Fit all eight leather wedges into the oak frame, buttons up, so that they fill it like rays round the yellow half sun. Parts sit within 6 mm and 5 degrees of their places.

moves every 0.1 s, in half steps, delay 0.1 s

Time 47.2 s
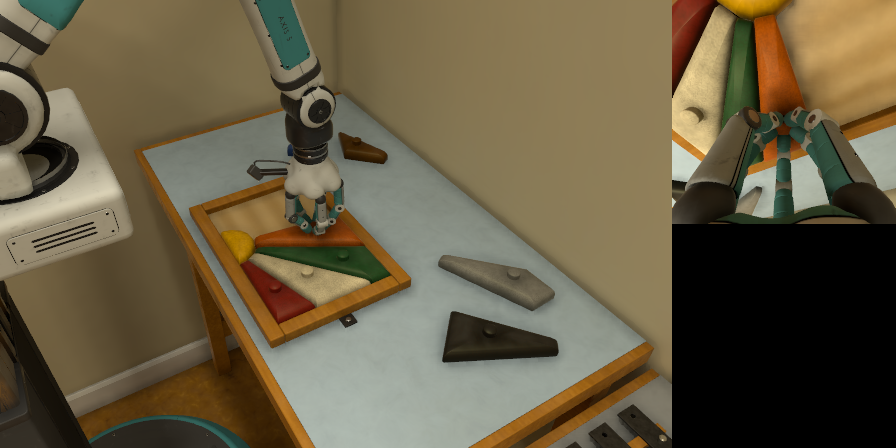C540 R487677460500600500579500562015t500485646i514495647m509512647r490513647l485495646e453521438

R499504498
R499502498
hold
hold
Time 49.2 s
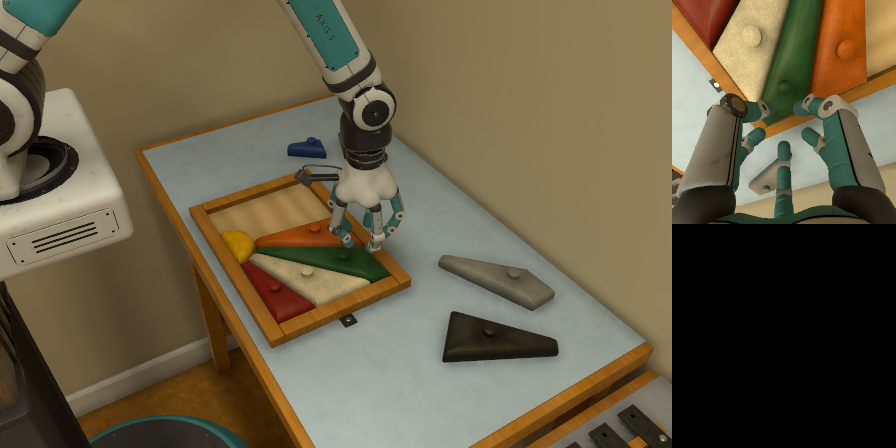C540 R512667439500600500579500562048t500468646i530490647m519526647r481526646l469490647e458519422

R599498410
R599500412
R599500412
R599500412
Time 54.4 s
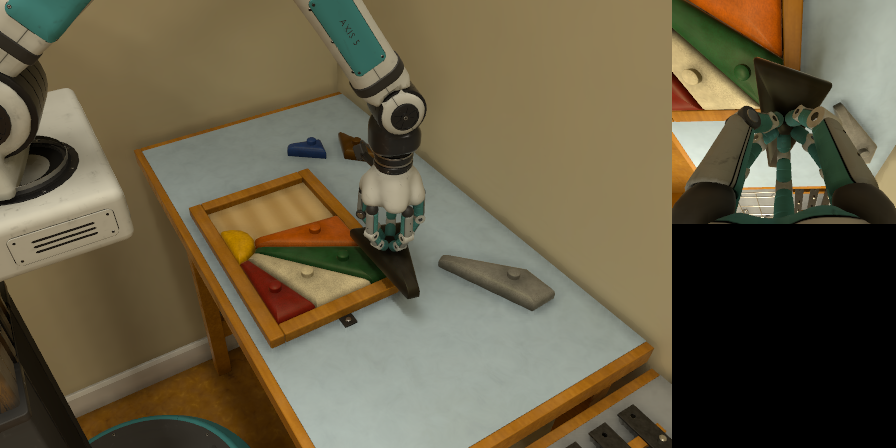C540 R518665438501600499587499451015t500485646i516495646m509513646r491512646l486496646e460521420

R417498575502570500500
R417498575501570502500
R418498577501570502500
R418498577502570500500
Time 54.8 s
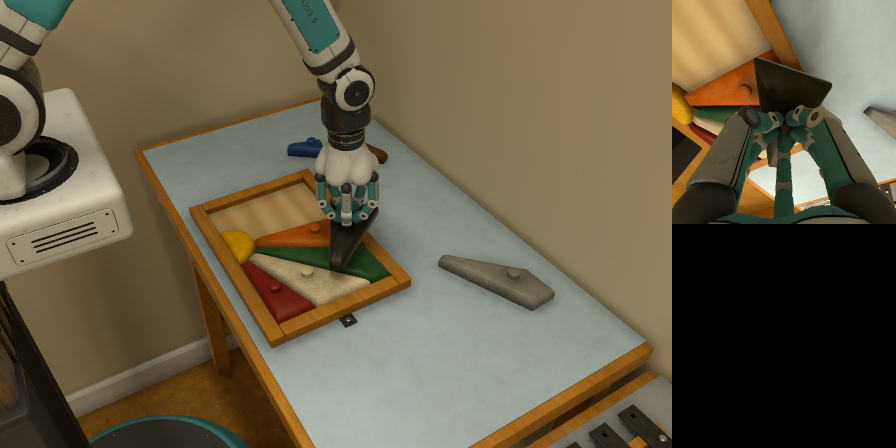C540 R500665454500600500552500415015t500485646i516495646m509513646r491512646l487496646e453517429

R419498575500568500500
R424502571500564500500
R432510564502558500500
R448518545502544500500
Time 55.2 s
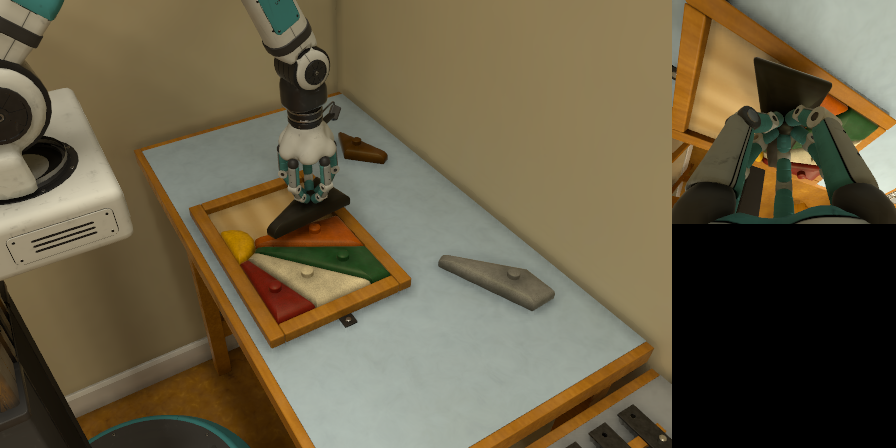C540 R484666471501600499506499400015t500485646i516495646m509513646r491512646l487496646e444514439

R469524526501528502500
R488516509
R496504499502504500500
Rm483471476r519476478
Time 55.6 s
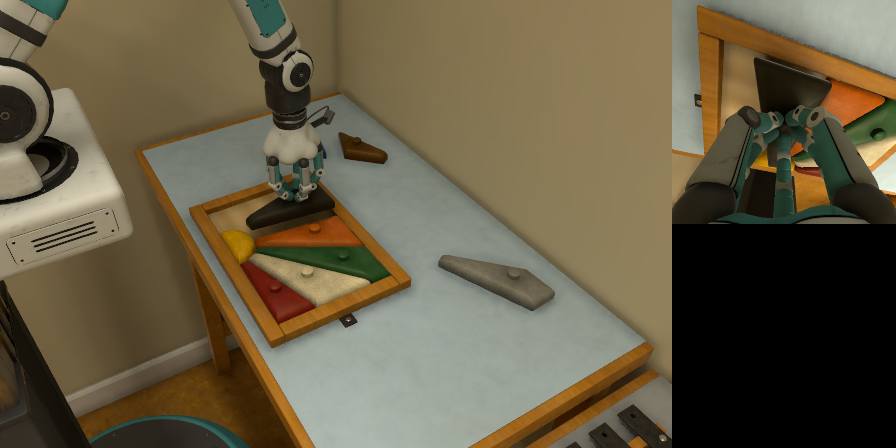C540 R478670476500600500489500401015t500485646i516495646m509513646r491512646l487496646e443517445

hold
R500498498
hold
R501498496
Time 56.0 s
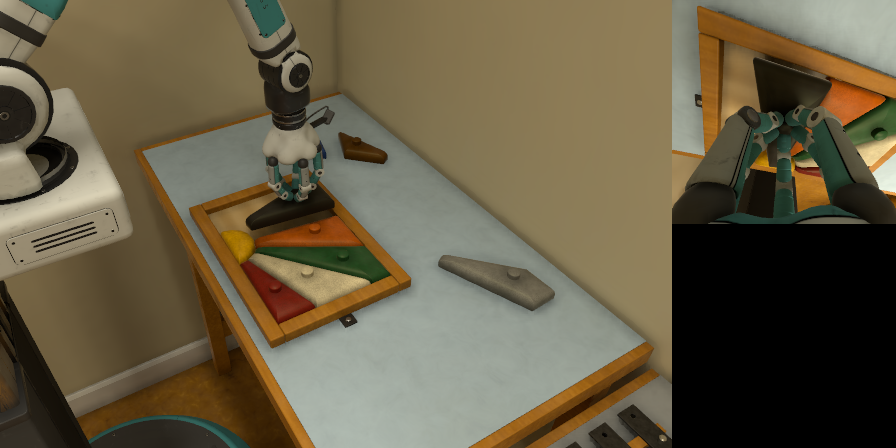C540 R478670476500600500488500401015t500485646i516495646m509513646r491512646l487496646e443517445

R501498494
R501498496
hold
hold
hold
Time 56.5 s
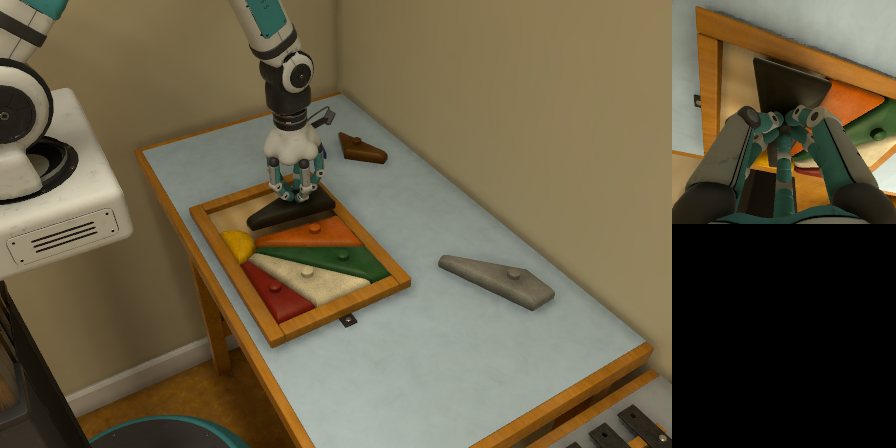C540 R478670476500600500488500401015t500485646i516495646m509513646r492512646l487496646e443517444

R501502496
R501506496
R501514496500502500500
R499520498i468511475m483471475l531508476
R499522496
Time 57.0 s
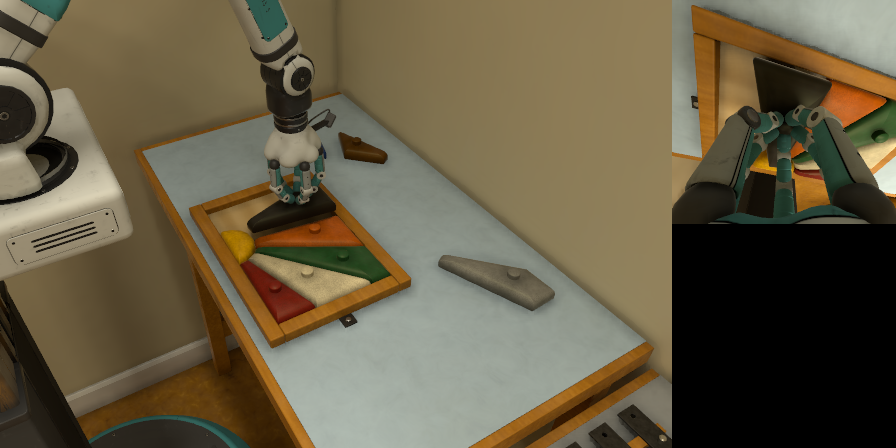C540 R478672475500600500488500401015t500485646i516495646m509513646r492512646l487496646e444518445

R501518496
R503516495
R503514495
R503510497
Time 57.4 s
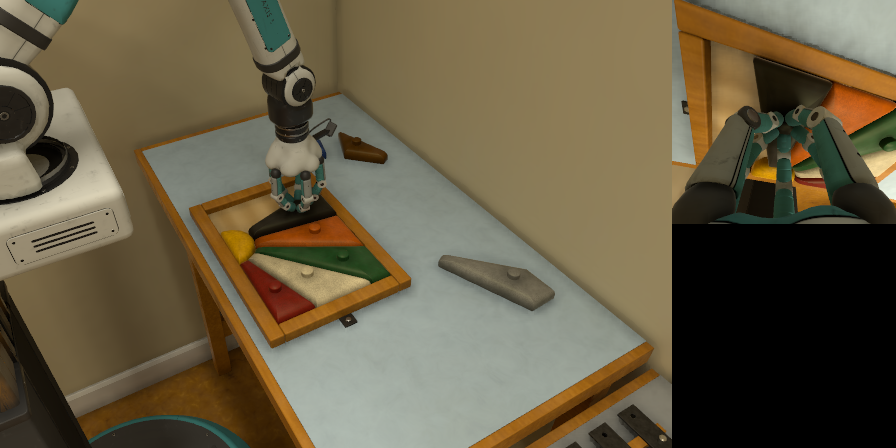C540 R479677475500600500488500401015t500485646i516495646m509513646r492512646l487495646e447521447

R500506498
hold
hold
Rt500518490i475509483m487477483r514482485l524506484
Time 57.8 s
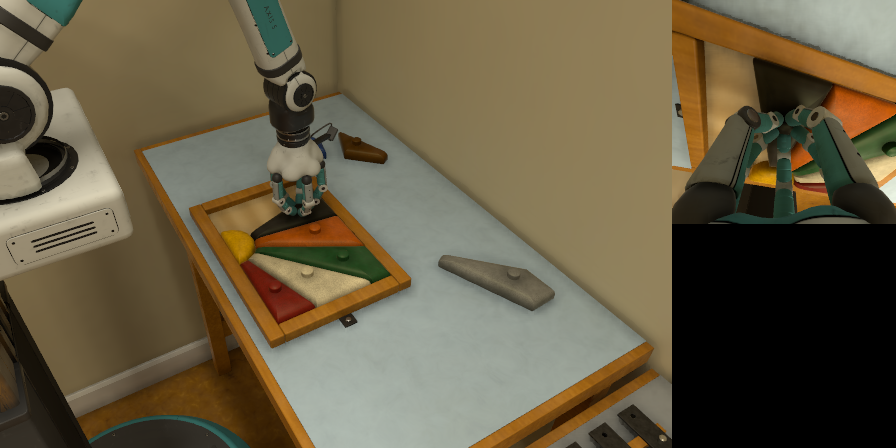C540 R479678475500600500488500401015t500485646i516495646m510513646r491512646l487495646e448522448

Rt500506497i491503495m495491495r505493496l509502495
Rt500499500i500500501m500500501r500501500l499500500
Ri501500500m501500500
R499500498t500500499m500500499r500500499
R499498498t500500499i501500499m501500499r500500499l500500499
R499478498t500498499i502499499m502502499r499502499l498499499
R503458495500498500500t500493500i506498500m504505500r496506500l492497500
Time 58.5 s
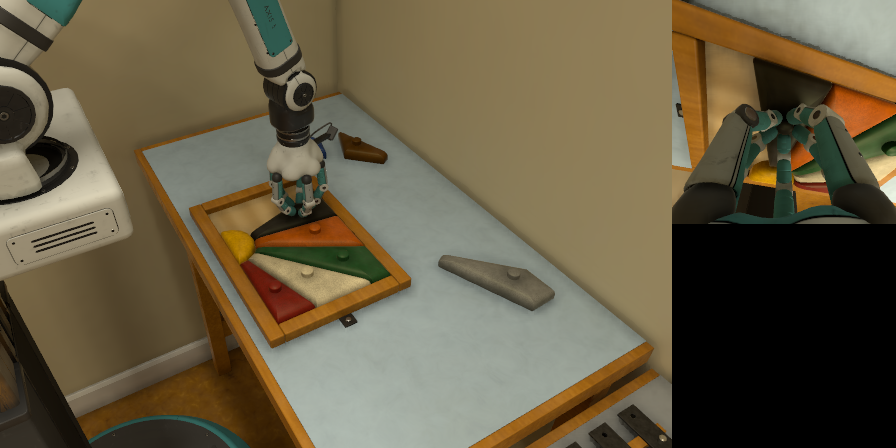C540 R479678475500600500488500401020t500482646i518494647m511515647r490514646l484495646e448522448

R522446485500494500500t500489500i509497500m506508500r494508500l489496500
R548450472500486500500t500488501i511496501m506509501r493510501l488496501
R581466459500478500500m505507500r494507501
R606484451500472500500
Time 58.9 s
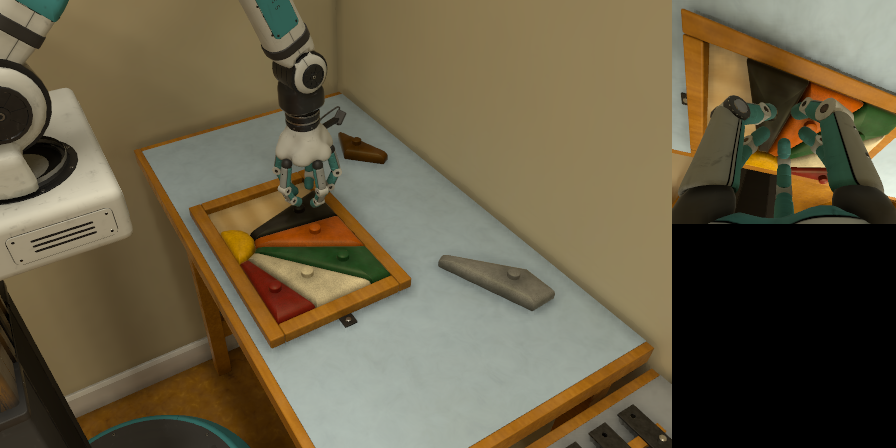C540 R486668471500600500495500400042t500470646i528491647m517523647r484523646l473491646e445517442

R616494443500470500500l498499500
R617496441500470500500l499500500
R617498441500470500500r500501500
R616498443500468498500
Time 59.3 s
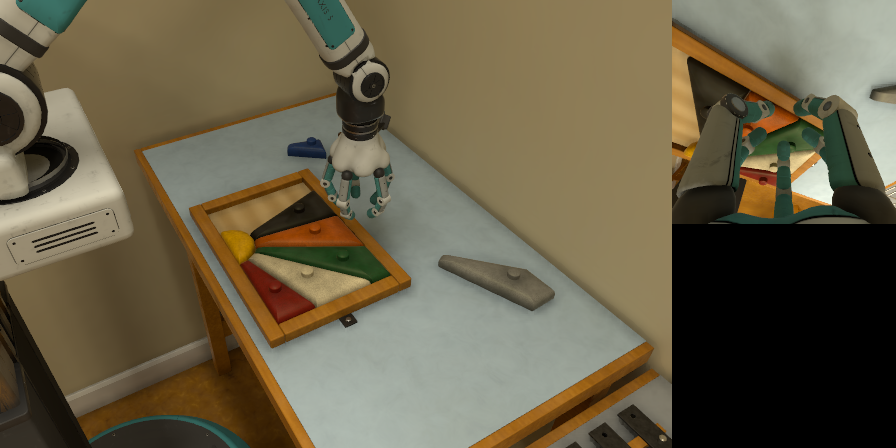C540 R511667460499600500517500401048t500468647i531490647m519526646r481525647l470490647e455521434

R616498443499468498500
R616498443499468498500
R616500443500470498500
R616498443500470498500
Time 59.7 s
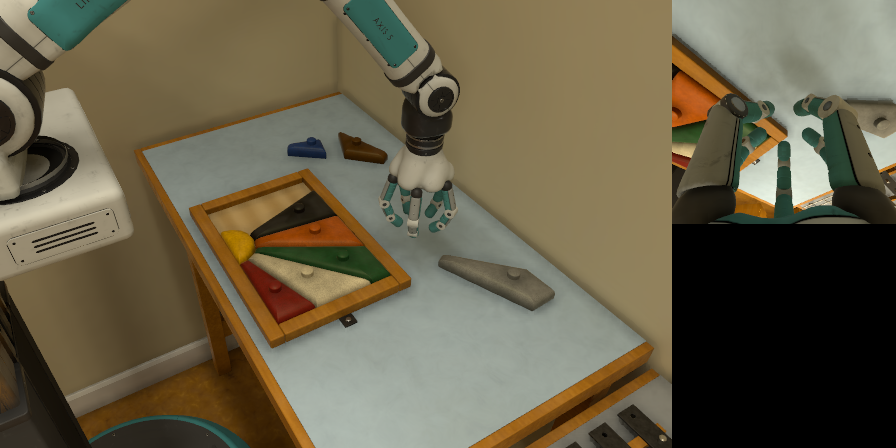C540 R536667449500600500540500408048t500468647i531490647m519526646r481526647l470490647e466530427

R616498443500468498500
R614500444500468498500
R604506448499472498500
R595514454499476498500
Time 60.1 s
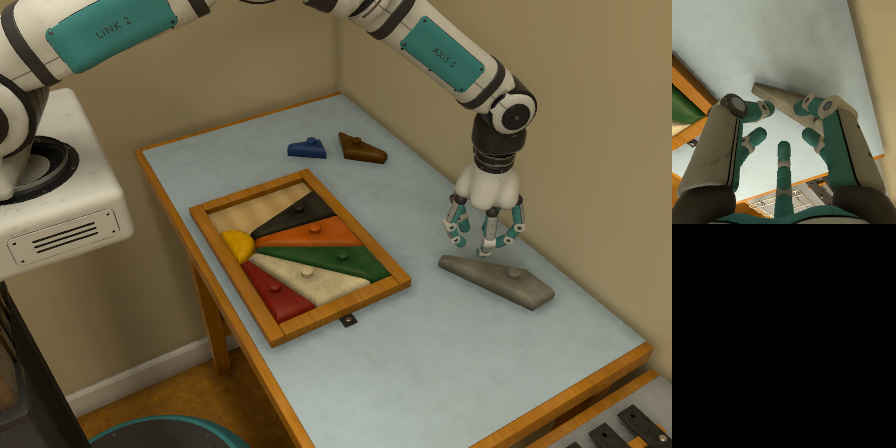C540 R561667437499600501559501420048t500468647i531490647m519526646r481526647l470490647e477545421

R567526466500482498500
R538534480500490498500
R514524493
R502508499
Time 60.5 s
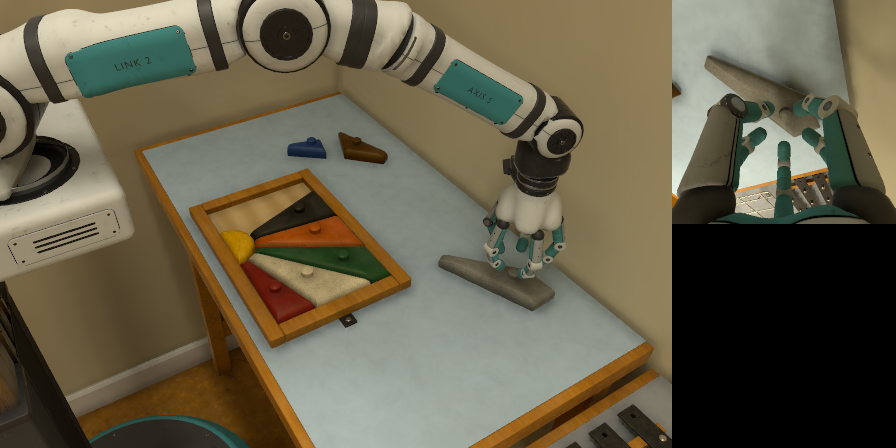C540 R574673431499600500568501427048t500468647i531490647m519526646r481526647l470490647e483564417

hold
hold
hold
R498498500500498500500
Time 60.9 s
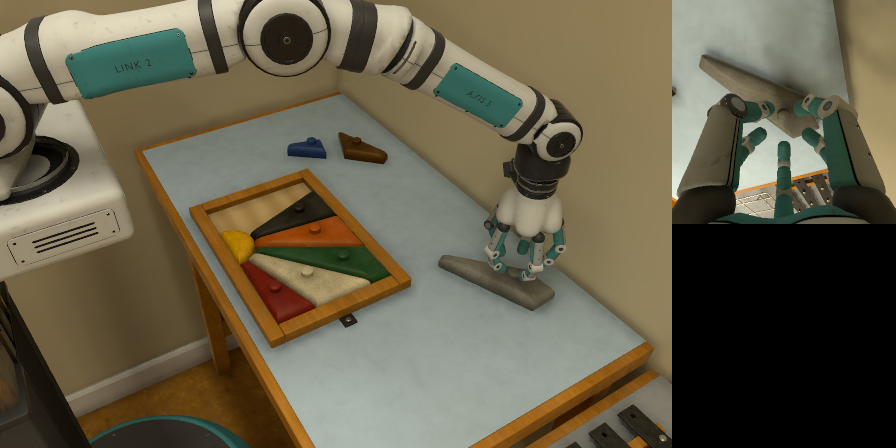C540 R574674431500600500568500427048t500468647i531490647m519526646r481526647l470490647e484565417

R498498501
R496498501500500500500
hold
hold
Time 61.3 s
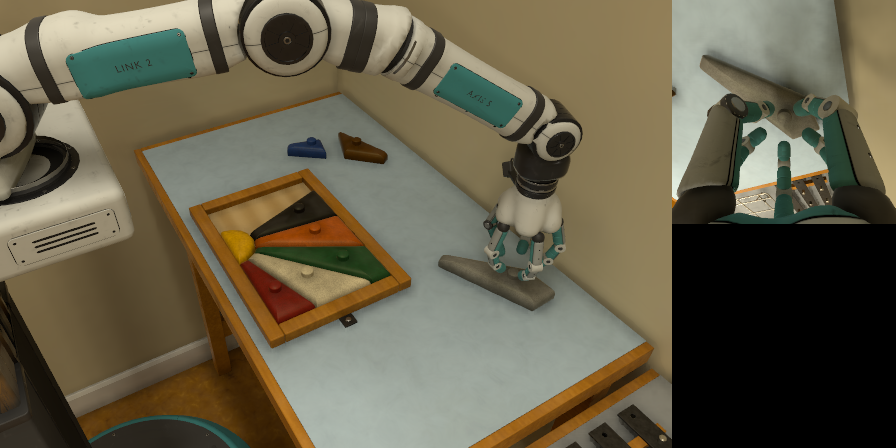C540 R574674431500600500568500427048t500468647i531490647m519526646r481526647l470490647e484565417

hold
R498508500t500503500i496501500m499498500r502497500l503501500
R496518499t500505500i494502500m497496500r503496500l505502500
R496526499t500505500r503496500l505502500
R498524500t500505500i494502500m497496500r503496500l505502500
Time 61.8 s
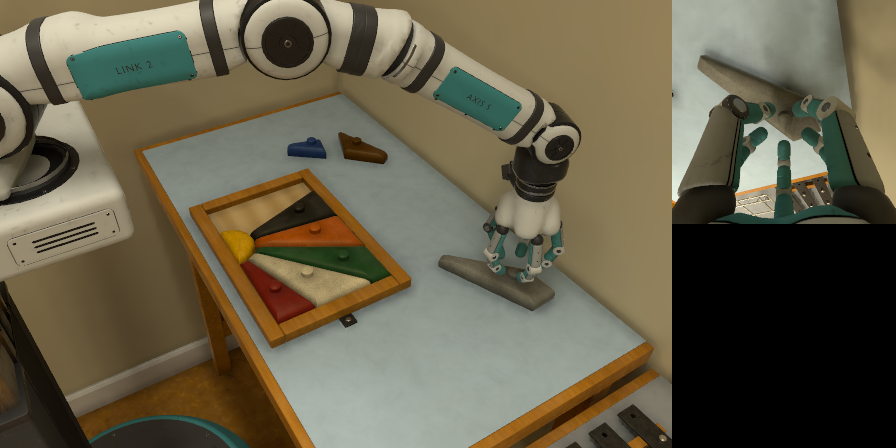C540 R574676431500600500568500427044t500471647i528491647m518525647r483524647l472491647e484567417

R498520500t500505500i494502500m497496500r503496500l506502500
R498510500t500505500i494502500m497496500r503496500l506502500
R496504499t500505500i494502500m497496500r503495500l506502500
Rt500505500i494502500m497496500r503495500l506502500
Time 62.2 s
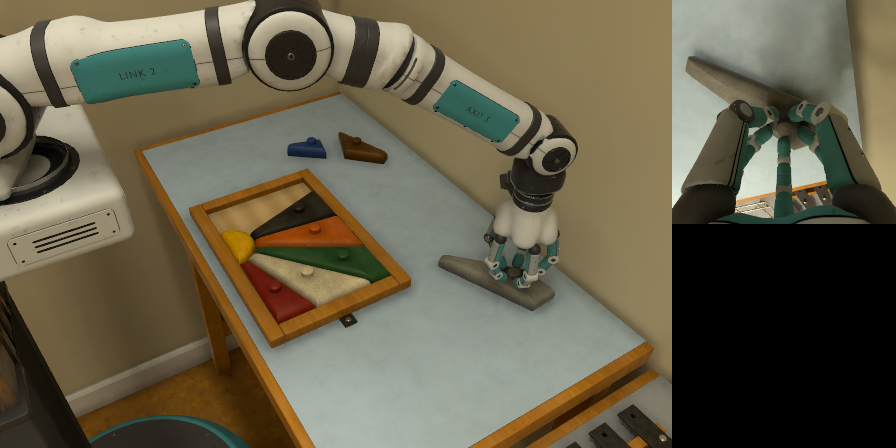C540 R574680431500600500568500427032t500477647i521493647m515520647r486519647l479493647e484570417

Rt500505500i494502499m497496500r503495500l506502500
Rt500505500i493502499m497496500r504495500l506502500
Rt500505500i493502499m497496500r501499499l502500499
R498502500t500505500i498501499m499499500r500500499
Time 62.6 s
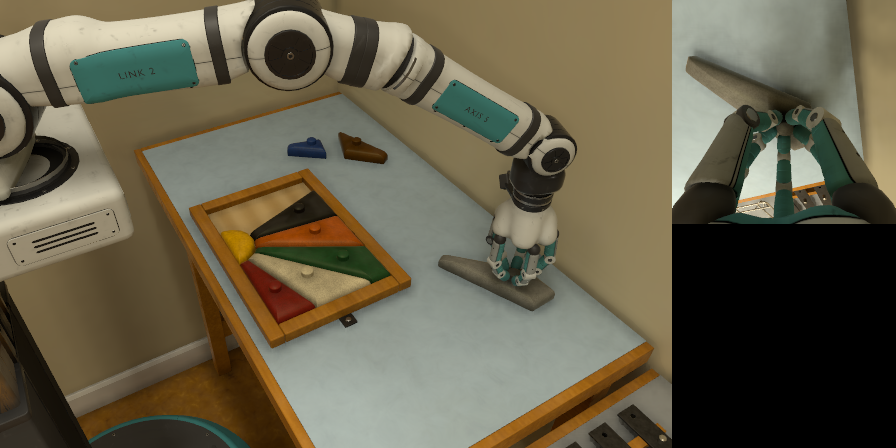C540 R574680431500600500568500427022t500483647i516495647m512516647r489515647l484495647e484570417

Rt500505497i491503495m495494496r506492495l510503495
Rt500513492i480507487m488483488r514481487l523508487
Rt500520485i469510477m482474478r520472477l532511476
Rt500522484i467511473m480472475r521471474l534512473
hold
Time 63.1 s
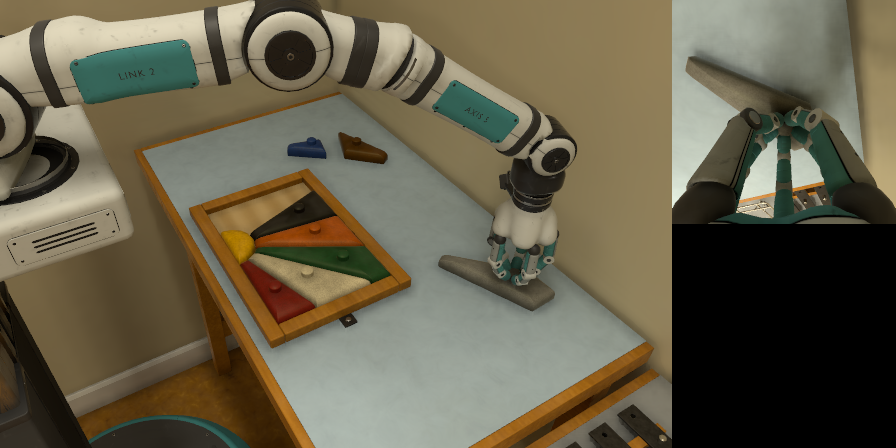C540 R574680431500600500568500427016t500487646i514495647m510514646r490514646l486495647e484570417

Rm481473476r520472475l532512474
hold
Ri468512474
R498496500
R498480500
R496458499
R489438502500498500500
R479432510500492500500
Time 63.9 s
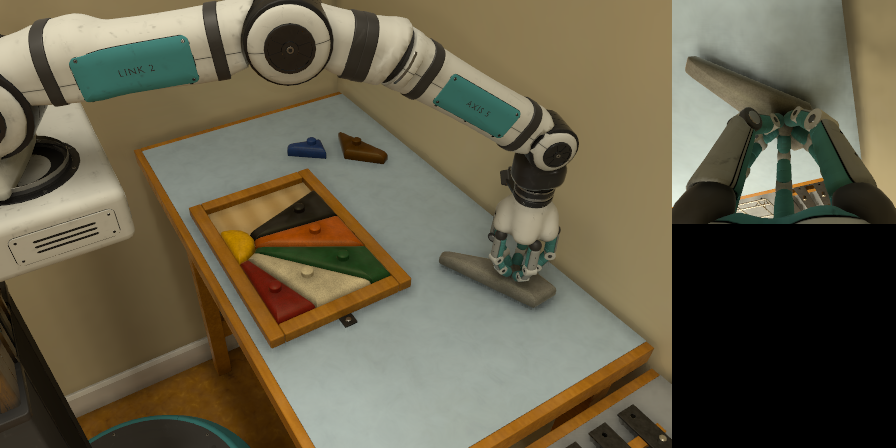C540 R574677431500600500568500427016t500487646i514495647m510514646r490514646l487495647e484567417

R450446527500480500500
R422466545500468500500
R402482557500460500500
R396492560500456500500
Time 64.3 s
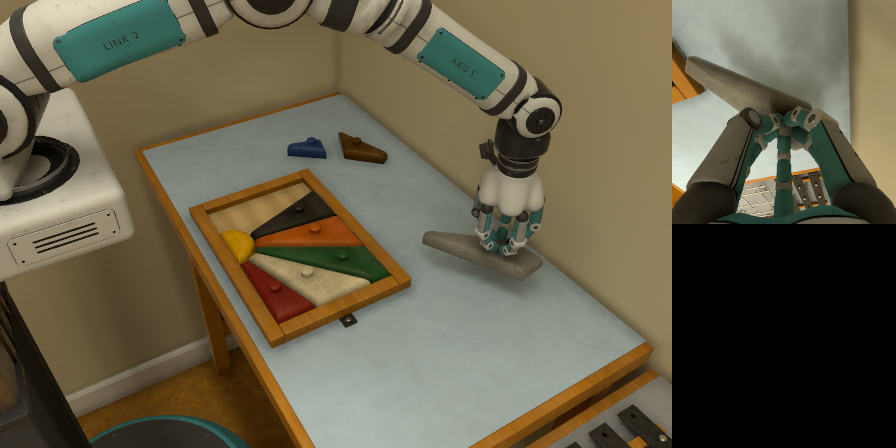C540 R564666437500600500578500437016t500487646i514495647m510514646r490514646l487495647e478549420

R392498559500456502500t500521486i468513474m480473475
R392498559500456502500
R394498559500456502500
R394498559500456502500
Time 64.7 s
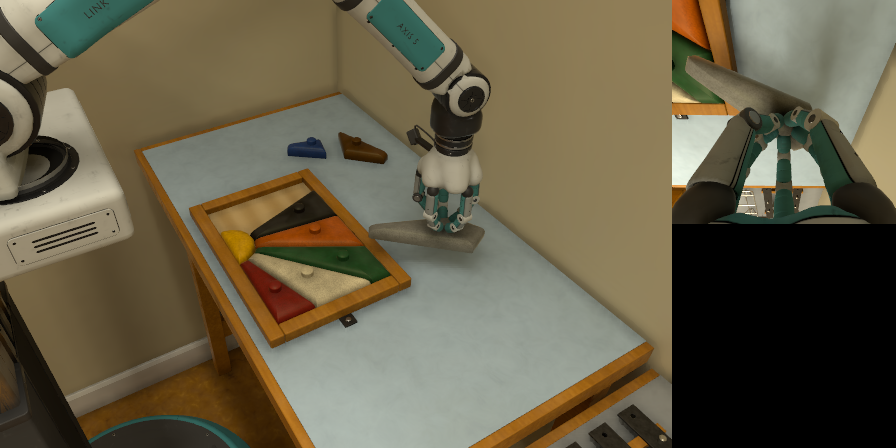C540 R542666449501600500594499465016t500487646i513495647m510514646r490514646l487495647e469534427

R394498559502456500500
R394496559502456500500
R394496559500456502500l532513474
R394498559500456502500
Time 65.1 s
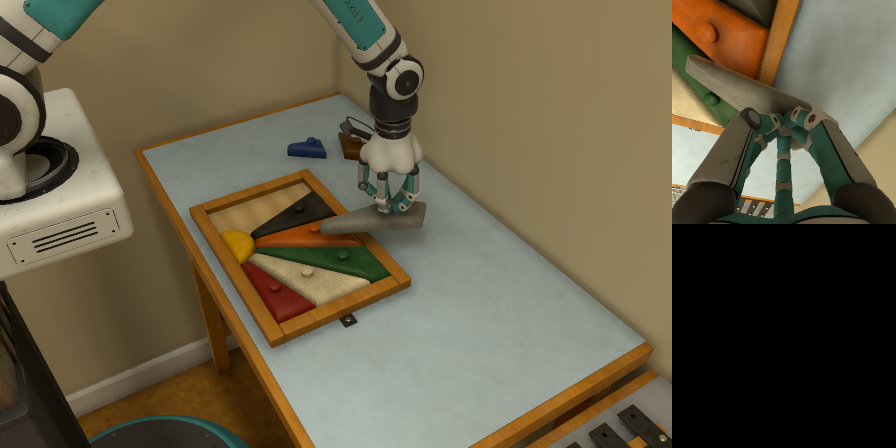C540 R522666461501600500600499494016t500487646i513495647m510514646r490514646l487495647e459524434

R394500559500456502500
R394498557501456502500
R394498557502456500500
R394498557502456500500
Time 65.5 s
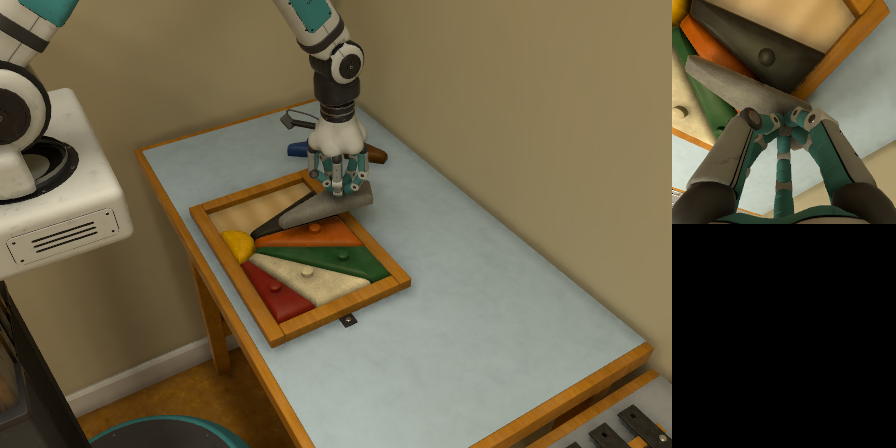C540 R499666474500600499597500526016t500487646i513495647m510514646r490514646l487495647e449519441

R399504554500458502500
R411508549500464502500
R436518534502474500500
R463524518502484500500i469514474m480472474l531514474
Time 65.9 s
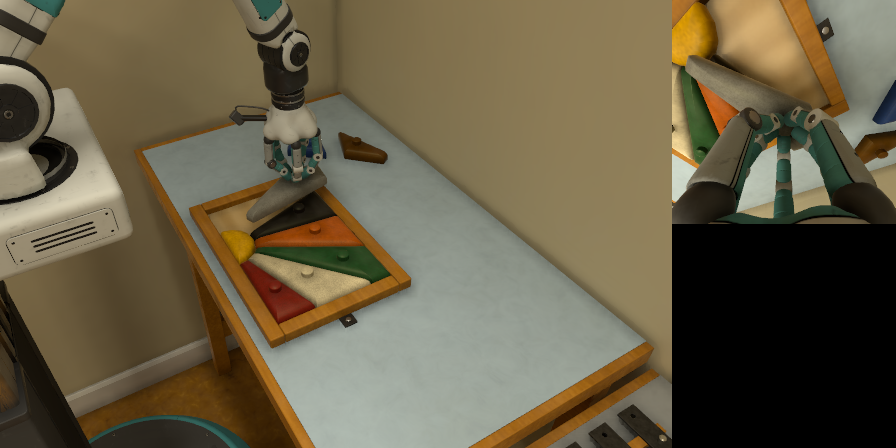C540 R477666486500600499584500555016t500487646i513495647m510514646r490514646l487495647e439516449

R485518505
R496504501500498502500
hold
hold
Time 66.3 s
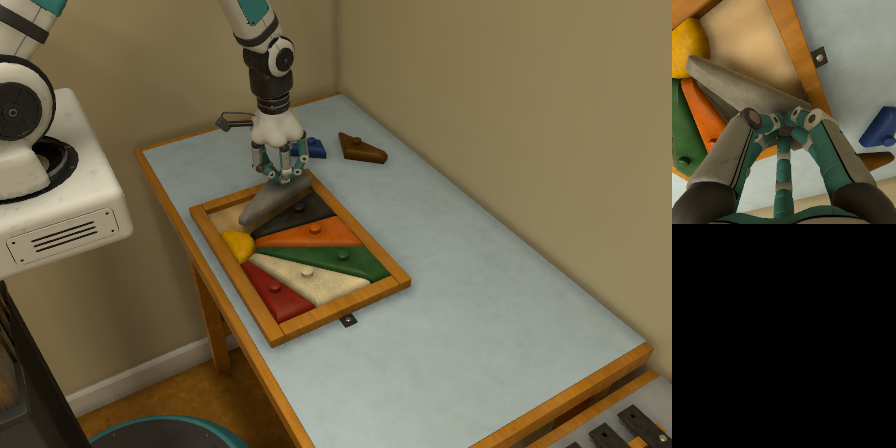C540 R470670490500600500577500563016t500487646i514495647m510514646r490514646l487496647e438518452

hold
hold
R501498496m481472474r521473476
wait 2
R499498496
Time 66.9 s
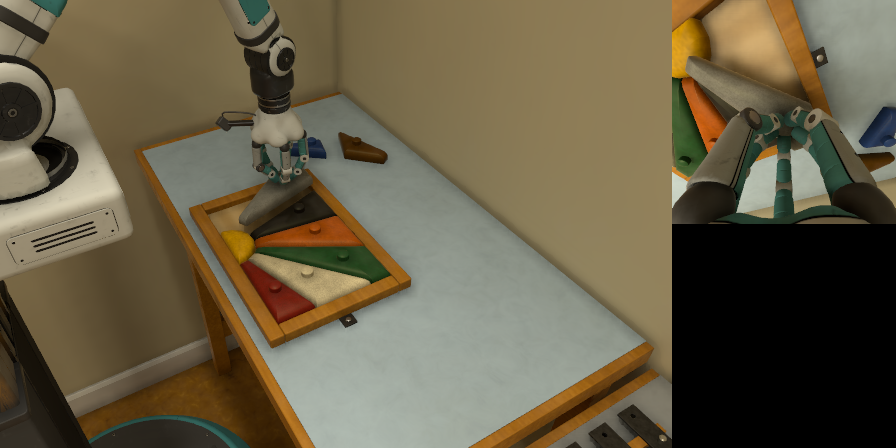C540 R470670490500600499577500563016t500487645i514495647m510514646r490514647l487496647e438518452

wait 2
R500502498t499520486i469515474r521472475
R500506498500498500500
R501512496
R501518496
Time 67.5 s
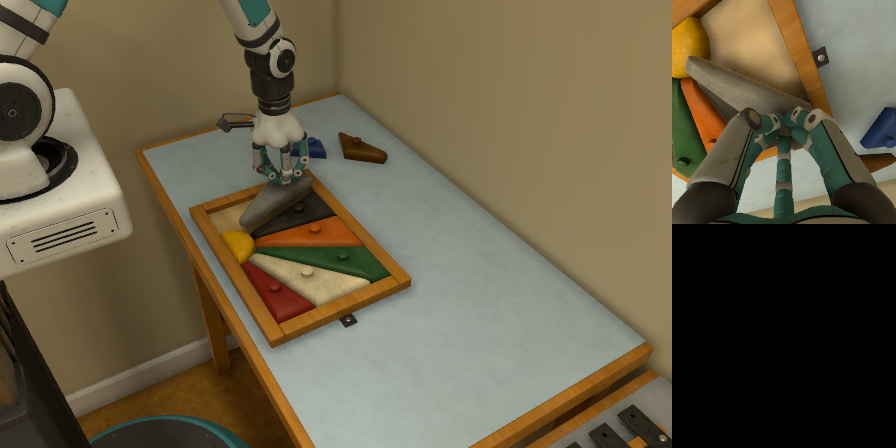C540 R470671490500600499577501564016t500487645i514495647m510514646r490514647l487496647e439519452

R499520498
R499520498
R500516500502500499500
R500514498
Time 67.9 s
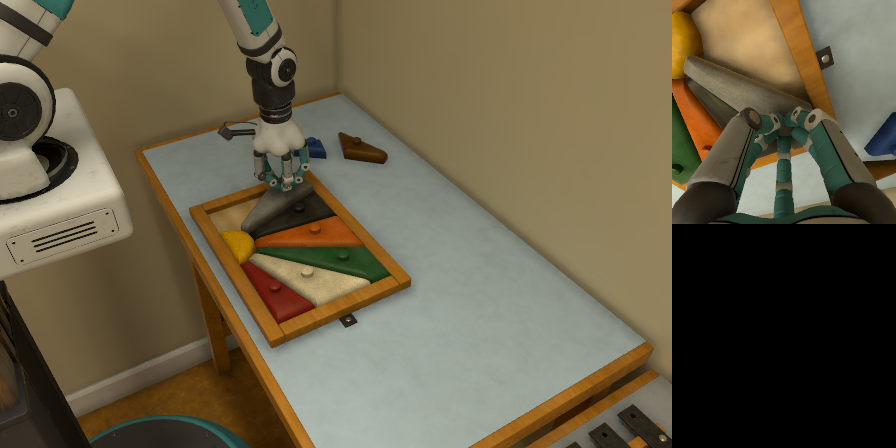C540 R470676490500600499577501564016t500488645i514495647m510515647r490514647l487496646e440522454

R499510498
R500506498t499519487m480471473r520472475l530513475
R500502498
hold
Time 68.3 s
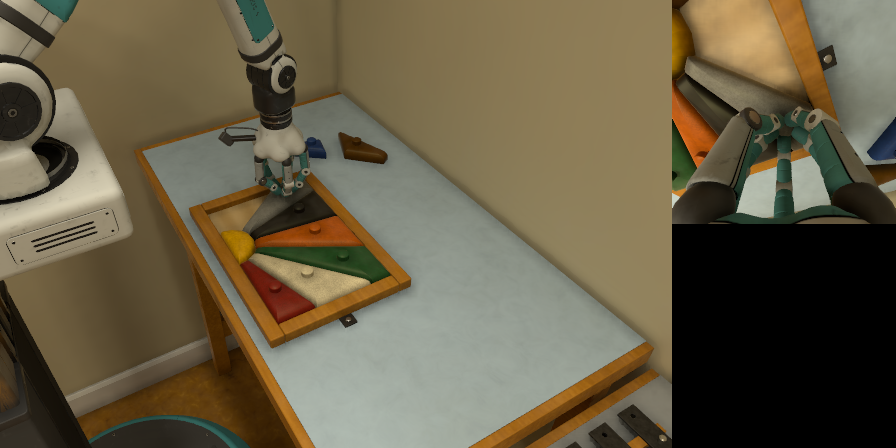C540 R470678490500600500577500564016t500488645i514495647m510515646r490514647l487496646e441524455

hold
Rt500510494i483509489m489484489r511485490l517507489
Rt500501500i499500500m500499500r500499500l501500500
Rt500499500i501500500m500501500r500501500l499500500
R499500498
R499500498t500500499i500500499m500500499r500500499l500500499
R499496498t500499499i501500499m500500499r500501499l499500499
R499478498t500495499i505499499m503503499r497504499l496499499
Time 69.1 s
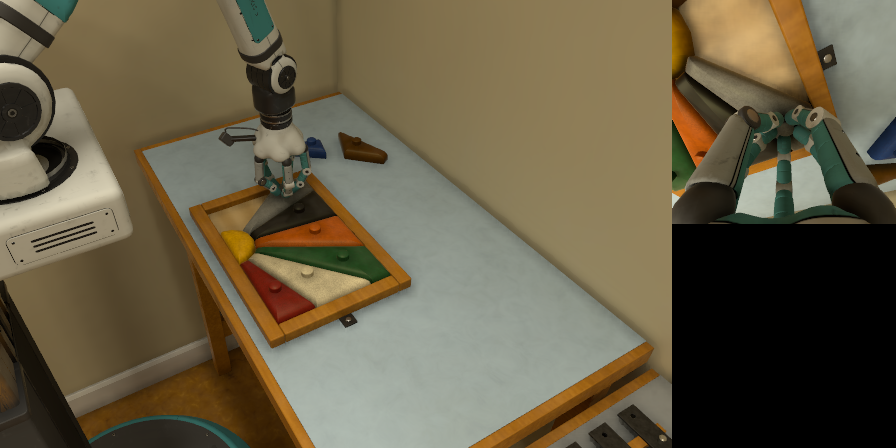C540 R470678490500600500577500564021t500485646i516494647m511517647r489516647l484495647e441524455

R502458500t500490500i510497499m505507499r495507499l490497499
R515448516t500488501i511497500m507509500r494508500l488496500
R533452536t500488502i511497501m507509501r494508501l488496501
R554466566m504505501r496504501
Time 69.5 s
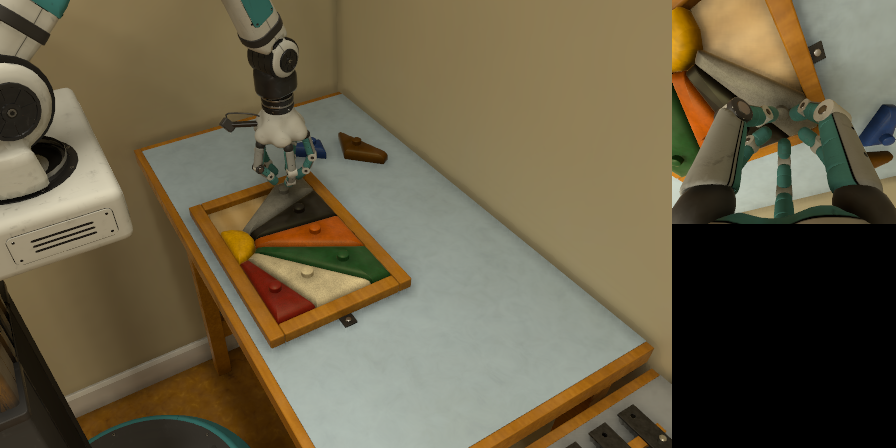C540 R473670492500600500577499564040t500474646i525492646m517523646r484523646l475492646e439520453

R572482589t500496500m501501500
R580494597
R580498597
R580498597
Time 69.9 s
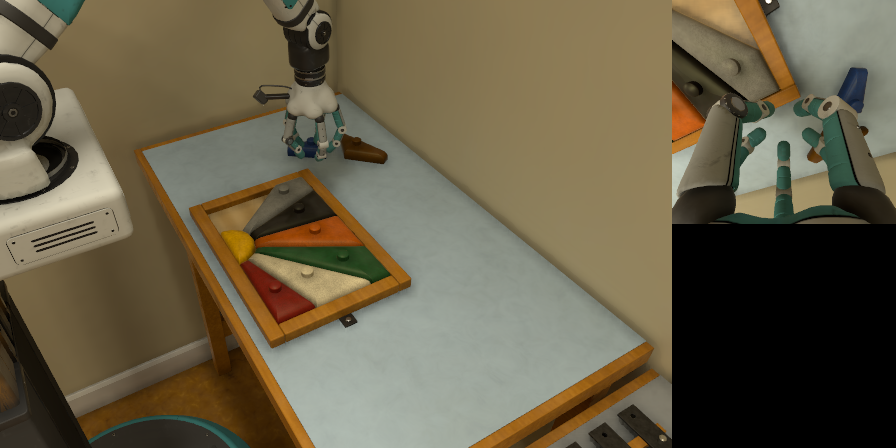C540 R488667512500600500577500564048t500468646i530490647m519526646r481525647l469490647e443527458

R578498596
R572504587
R564514577
R547526554
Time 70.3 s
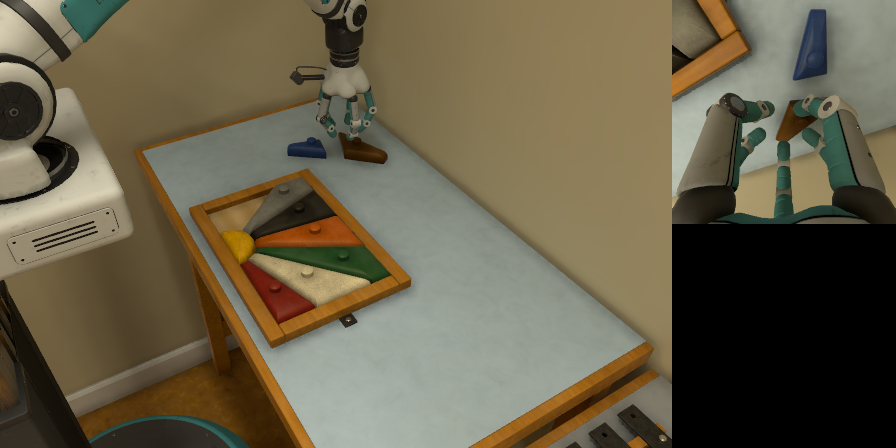C540 R502667530500600499577501564048t500468646i531490647m519526646r481525647l469490647e449544466

R526534531
R510524511
hold
R500496498
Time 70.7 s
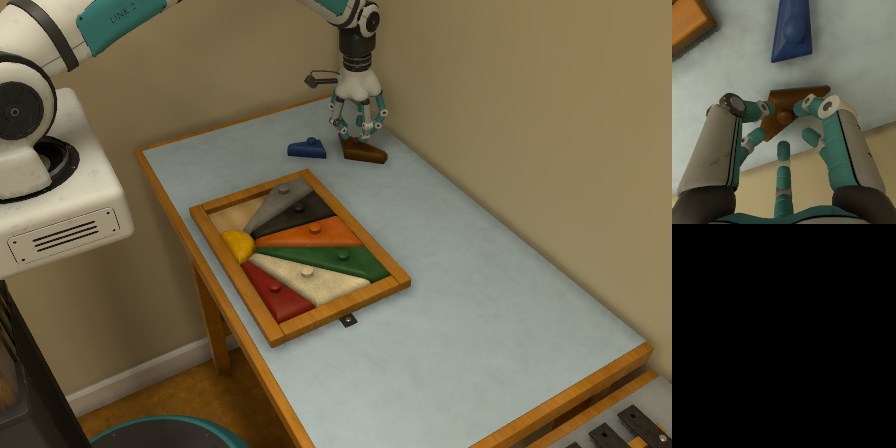C540 R509674538500600499577501564048t500468646i531490647m519526646r481525647l469490647e452559470

hold
R500498498i498500500r501499500l502500500
R500508498t500504501i495502500m498497501r503496500l505501500
R500518498i494502500l505502500
